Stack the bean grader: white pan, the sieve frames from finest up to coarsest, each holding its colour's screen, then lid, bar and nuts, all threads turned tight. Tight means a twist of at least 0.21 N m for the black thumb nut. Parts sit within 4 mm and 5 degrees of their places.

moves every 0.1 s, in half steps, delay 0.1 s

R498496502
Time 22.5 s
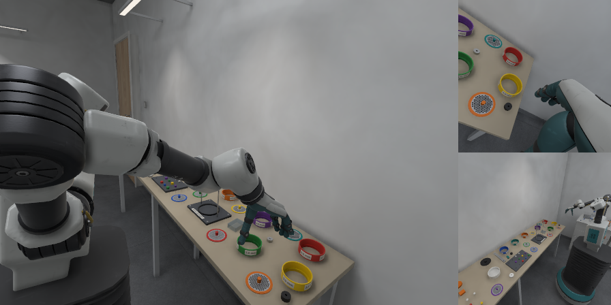C515 R524583372500600500588500548096t515488623i521606624m504606625r487607622l472604602e447510306

hold
Ri501500500r500489501l500498501
Ri502500500m501500500r500458494l502476507
Ri502500500m502500500r502437467l506446496
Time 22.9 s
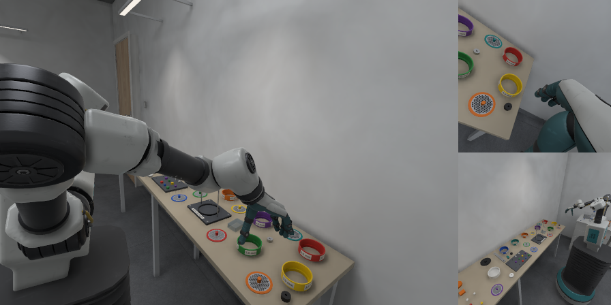C515 R524583372500600500588500548096t515488623i522605624m504606625r487590622l472598605e447509306

Rm502500500r503449447l507439468
Rr502476457l505461455
Rl501489465
Rl500501484
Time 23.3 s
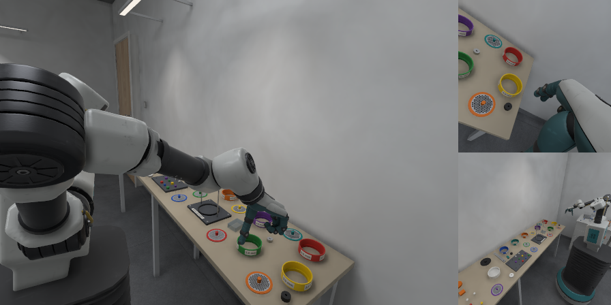C515 R524583372500600500588500548096t515488623i523606624m506606625r490539572l479537570e447509306

Rr500500498l500501494
R496492501r500501496l501500497
R496482501r500501496e499492494
R496468499500500498500r500500498e499476496
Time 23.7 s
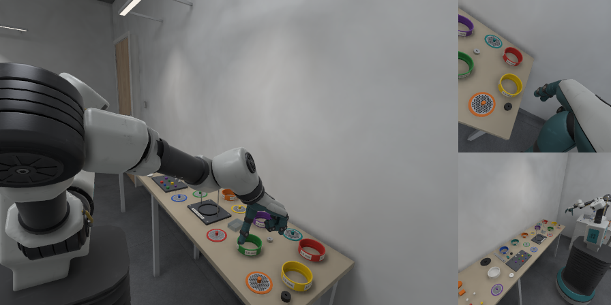C515 R524583372500600500588500548096t515488623i523606624m506606625r490539568l479539560e446509307

R496454499r500501499e496458499
R496448501e493446509
R496442501e490440515
R498446502r500500499e494446511
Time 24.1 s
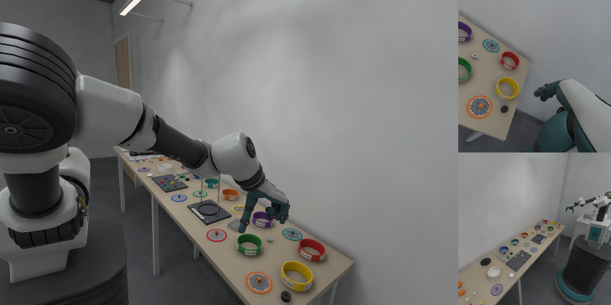C515 R524573372500600500588499548096t515488623i523606624m506606625r490540567l479539560e445500308

R498454502e499452504
R500454502e499452504
R500452502e499452506
R498452502e499452506
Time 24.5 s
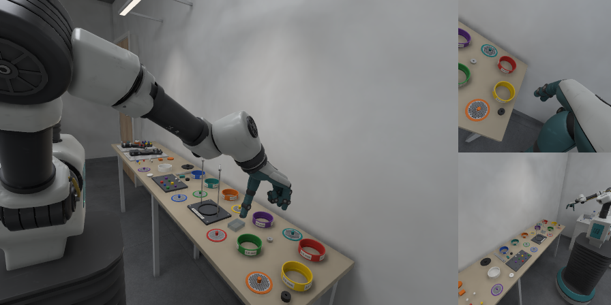C515 R524562372500600500588499548096t515488623i523606624m506606625r490540566l479539560e443485312

R497454504e499454504
R497454504e499454504
R498456502e502456502
R500456502e502458500
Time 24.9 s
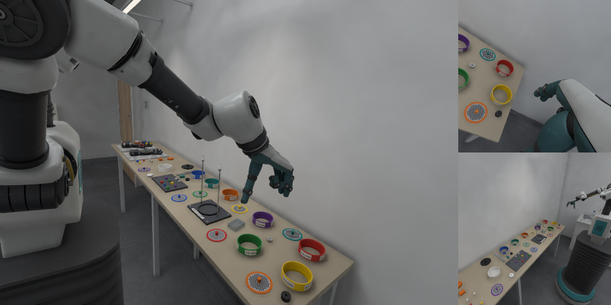C515 R523554372500600500588500548096t515488623i523606624m506606625r490540566l479539560e442477314

R500456502e502458502
R500460502e504460501
R498460502e504460499
R498458502e504460499
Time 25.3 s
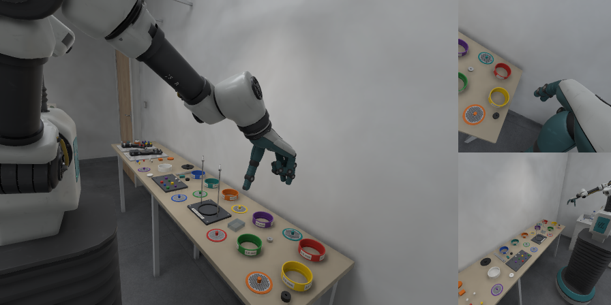C515 R524545372500600500588500548096t515488623i523606624m506606625r490540566l479539560e442466315

R498462502500500500500e507462497
R499472504e512472490
R499486504e512486490
hold
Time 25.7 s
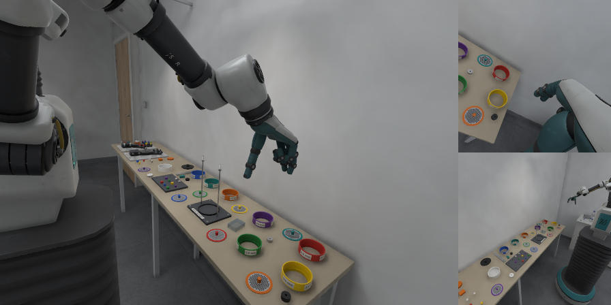C515 R524539372500600500588500548096t515488623i523606624m506606625r490540566l479539560e443459315

hold
hold
hold
hold
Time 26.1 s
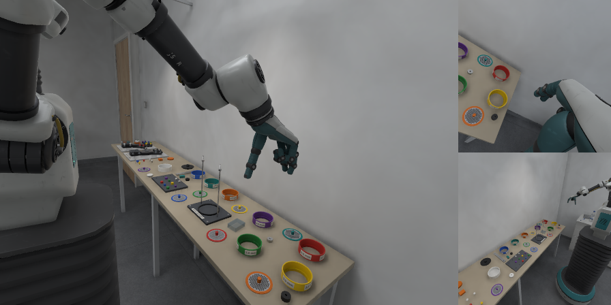C515 R524540372500600500588500548096t515488623i523606624m506606625r490540566l479539560e443459315

hold
R498496500
R499496496
R497496490
R498494486
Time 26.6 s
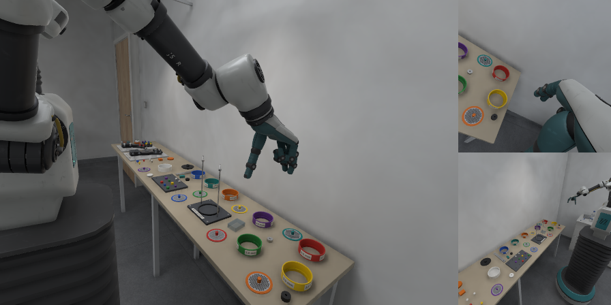C515 R524540372500600500588500548096t515488623i523606624m506606625r490540566l479539560e443460314

R499494482498498500500
R499496478
R498498473
R498500471500498500500
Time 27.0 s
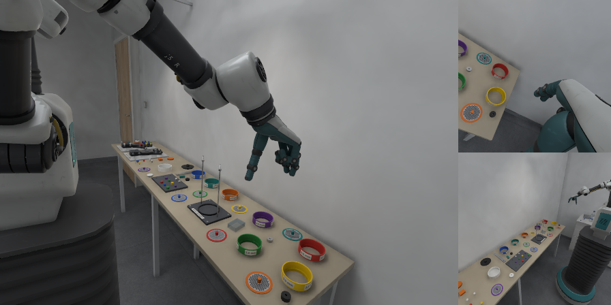C515 R524540368500600500587500549096t515488623i523606624m506606625r490540566l479539560e443463308

R496502469500496502500
R496502469500496502500
R496506469498496500500
R496508469498494500500
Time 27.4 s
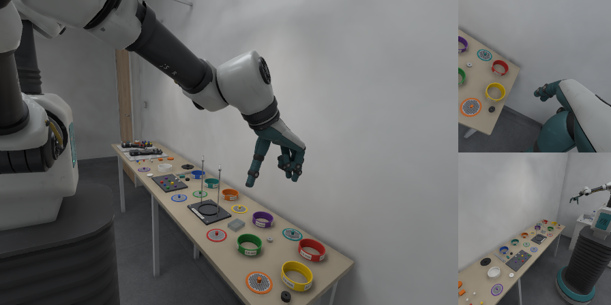C515 R524541360499600500586501551096t515488623i523606624m506606625r490540566l479539560e444475294

R494512471498492502500
R496514475500492502500
R495516479500492502500
R494518483500490500500
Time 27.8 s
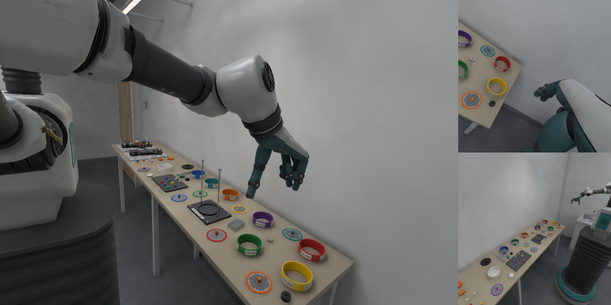C515 R523544354498600500584501555096t515488623i523606624m506606625r490540566l479539560e445486285

R494520487500488500500
R493522493500488500500
R494522499498488502500
R493524505498486502500e517588496
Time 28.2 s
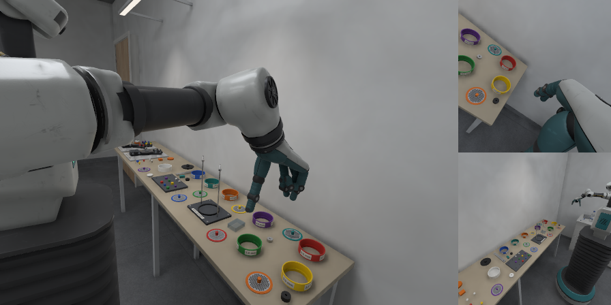C515 R522548351498600500579501561096t515488623i523606624m506606625r490540566l479539560e448508278

R494522511500486500500e522606503
R493522517502486500500e528616514
R495520518500486500500e523592522
R495516523500484500500
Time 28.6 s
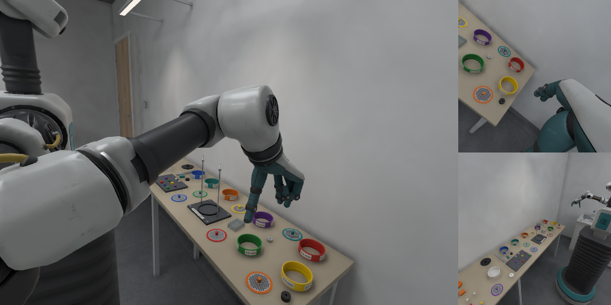C515 R521554353498600500572502570096t515488623i523606624m506606625r490540566l479539560e454532280

R492514527500484500500
R492512529500486498500
R492510529500486498500
R492508529500486500500
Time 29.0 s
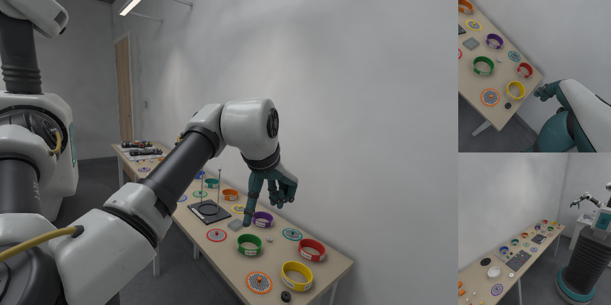C515 R519558357499600500564501577096t515488623i523606624m506606625r490540566l479539560e458547286

R494504529500488500500
R494502527498488498500
R495502523498490498500
R495500521500492498500
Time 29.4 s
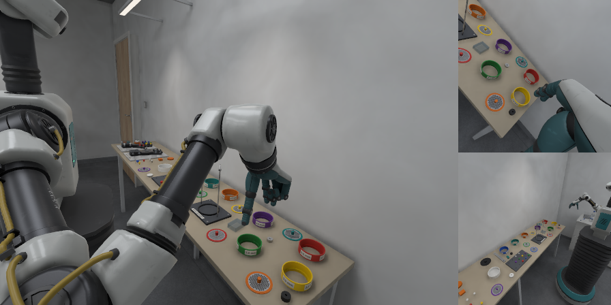C515 R518560363500600500556500583096t515488623i523606624m506606625r490540566l479539560e462558295

R493500519500492500500
R494498515500494500500
R497498510
R497496506500498500500
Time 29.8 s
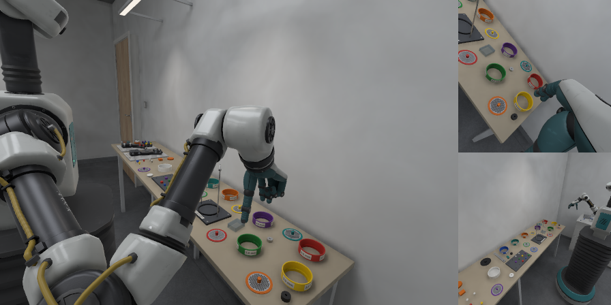C515 R518560366500600500552500585096t515488623i523606624m506606625r490540566l479539560e463561299

R497496504
hold
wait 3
R497494504
R497492506
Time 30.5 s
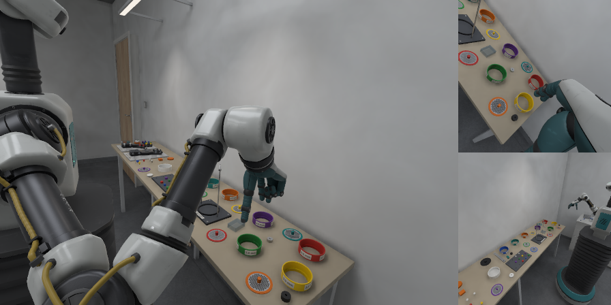C515 R517560366500600500552500586096t515488623i523606624m506606625r490540566l479539560e464562300

hold
hold
R498498502
B501501502
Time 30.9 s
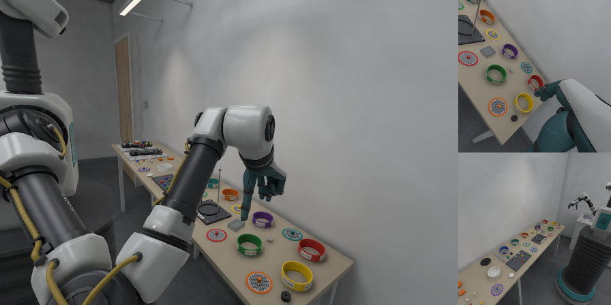C515 R517560367500600500552500586096t515488623i523606624m506606625r490540566l479539560e464562301

B504505508
B508511517
B512517526
B516523534
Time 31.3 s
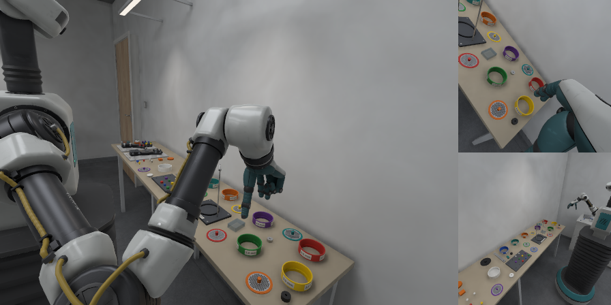C515 R518560371500600500550500587096t515488623i523606624m506606625r490540566l479539560e467562306

B519527541
B523532549
B525537556
B527541562
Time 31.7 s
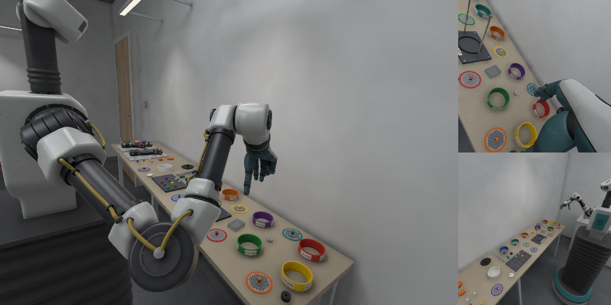C515 R520560408500600500537500593096t515488623i523606624m506606625r490540566l479539560e480562340

B529545568
B532548573
B533551576
B535553579
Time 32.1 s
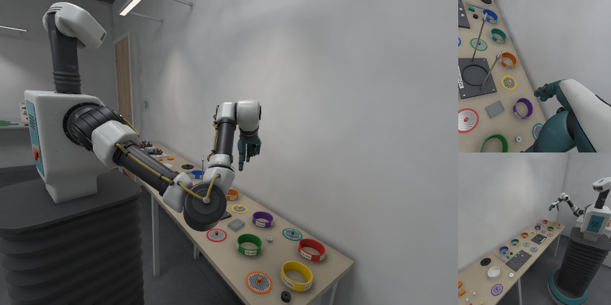C515 R514560453500600500519500598096t515488623i523606624m506606625r490540566l479539560e487562374

B535555582
B535554582
B535554581
B535554580
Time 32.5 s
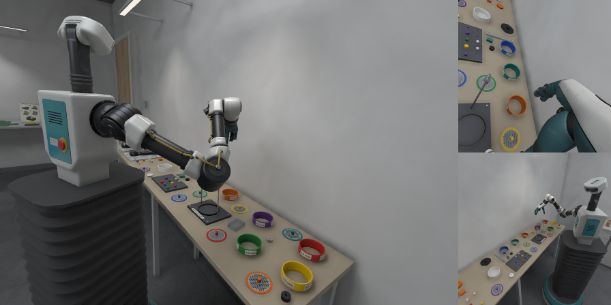C515 R494560513500600499495500600096t515488623i523606624m506606625r490540566l479539560e487562429

B535554580
B533552578
B532550576
B531547571
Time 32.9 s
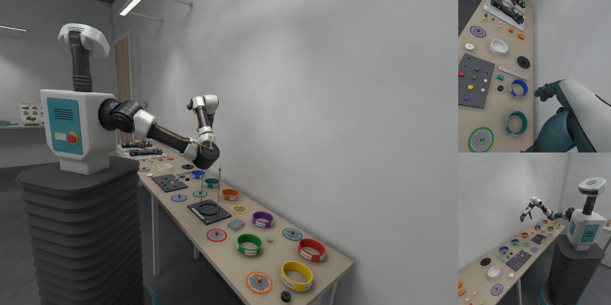C515 R461560563500600499471500596096t515488623i523606624m506606625r490540566l479539560e474562480

B529543566
B526539559
B523535552
B521530546
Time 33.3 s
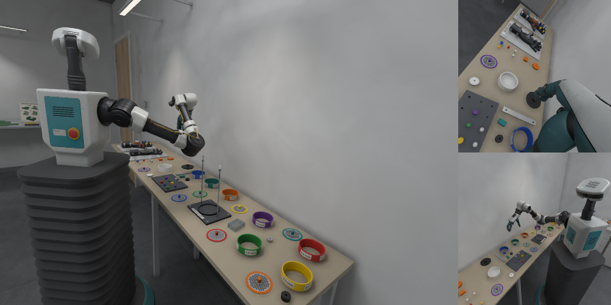C515 R421560602500600499451501587096t515488623i523606624m506606625r490540566l479539560e450561526

B518525539
B514520531
B510515522
B506509514
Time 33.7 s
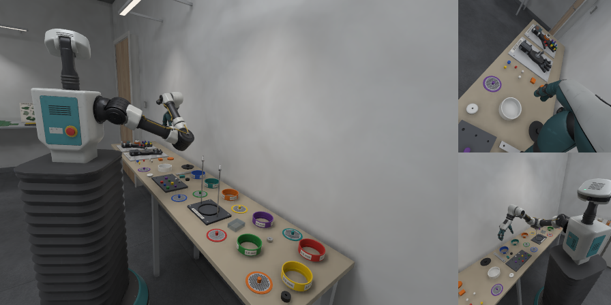C515 R399560617500600499442501582096t515488623i523606624m506606625r490540566l479539560e439561541

hold
hold
hold
hold
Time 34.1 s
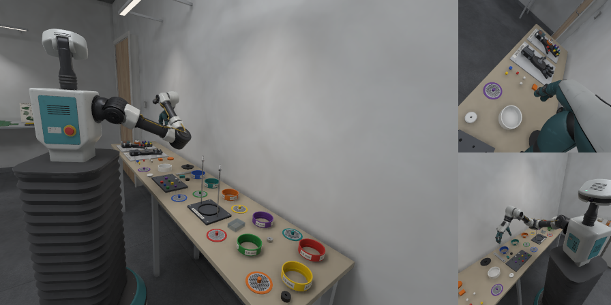C515 R395560619500600500440500580096t515488623i523606624m506606625r490540566l479539560e436561545

hold
hold
hold
hold
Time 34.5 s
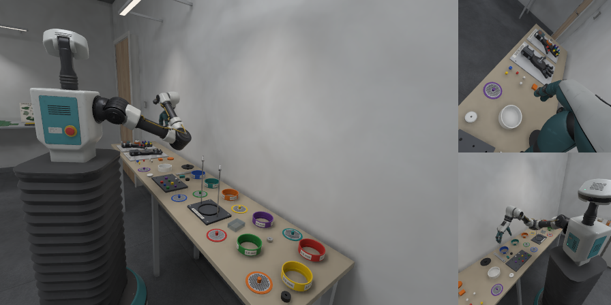C515 R394560619500600500440500580096t515488623i523606624m506606625r490540566l479539560e435562545

hold
R495514507500508500500
R491534519500518500500
R487558532500528500500
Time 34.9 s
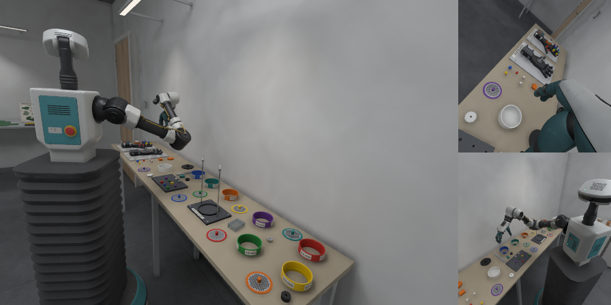C515 R394562620500600500443500582096t515488623i523606624m506606625r490540566l479539560e432567546

R486572540500534498500
R486580542500536498500
R486580542500538498500
R488580543500538498500
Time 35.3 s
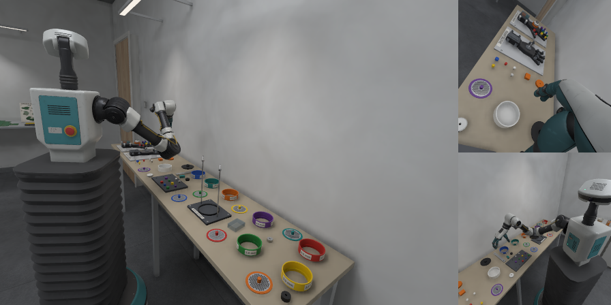C515 R392575628499600500461500592096t515488623i523606624m506606625r490540566l479539560e417580549

R488580541500538498500
R488582543500538498500
R486584542502540498500
R488584543502538498500
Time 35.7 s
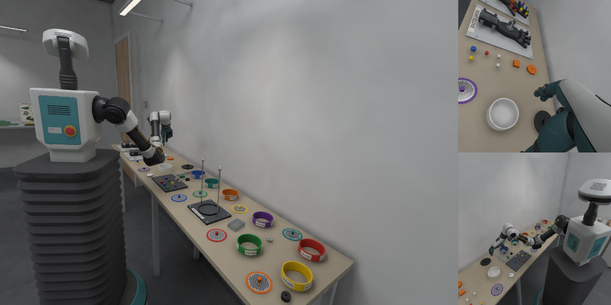C515 R390592637499600499488501599096t515488623i523606624m506606625r490540566l479539560e396592551

R488584543500538498500
R488582543500538498500
R488582543503538496500
R488584541502538498500
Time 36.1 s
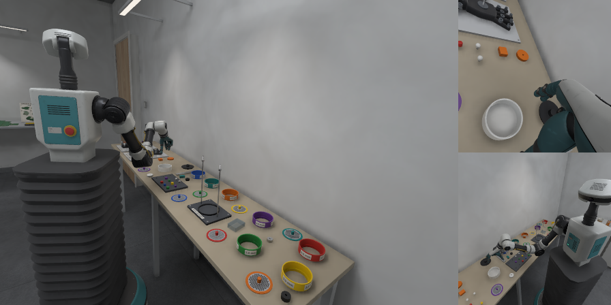C515 R387613647499600499518501598096t515488623i523606624m506606625r490540566l479539560e377596551

R488584539502534498500
R492574527502524498500
R496556514502514498500
R499528504
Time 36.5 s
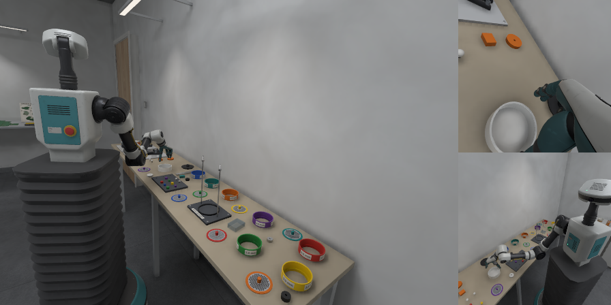C515 R385628653500600499537501593096t515488623i523606624m506606625r490540566l479539560e371596553

hold
hold
hold
Rt500494498i499509496m498507499
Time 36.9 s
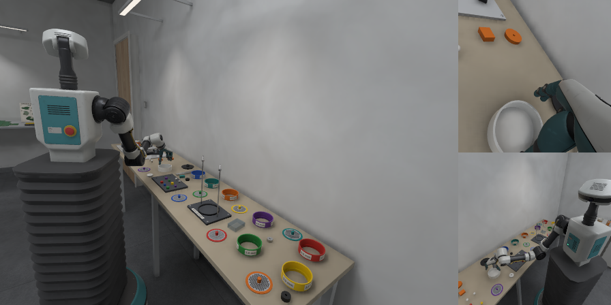C515 R386632654500600500539500592096t515488623i523606624m506606625r490540566l479539560e370596553

hold
Rt500494498
hold
hold
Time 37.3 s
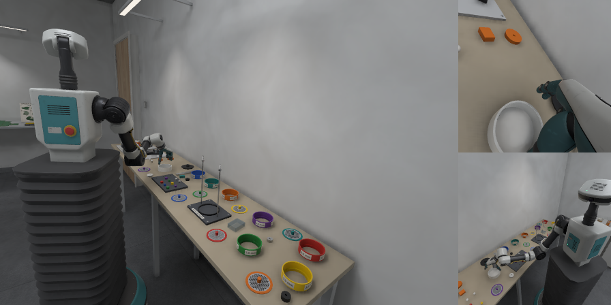C515 R386632654500600500539500592096t515482621i522614620m504613624r490540566l479539560e370596553

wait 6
R500498498
hold
hold
hold
R498508498
R497522495
